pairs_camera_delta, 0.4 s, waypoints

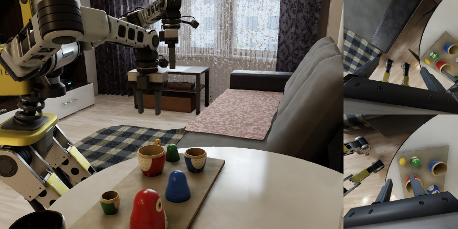R -69 -14 963, 2 95 31, 94 9 -32, 46. L 3 -187 1137, 3 95 32, -1 32 -95, 110. Base. Camera 458, -3 -95 -31

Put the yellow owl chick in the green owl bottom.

R: position x=+18 y=+40 z=+26 rotation rx=+0.9 ry=+42.4 rz=+13.7 | L: position x=+0 y=+0 z=+0 | base forward=+0 left=+0 turn_left=+0.0
